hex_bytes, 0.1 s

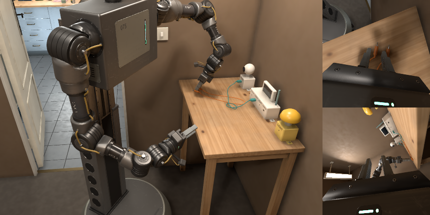R 139 731 974, 77 -18 61, -12 90 43, 30. L 230 810 1521, -37 91 21, 49 0 87, 30. Base. Camera 849, 0 53 85, 100 0 0

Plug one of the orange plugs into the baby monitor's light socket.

800800800800800800BAE7E580585A800800800BAE800800800
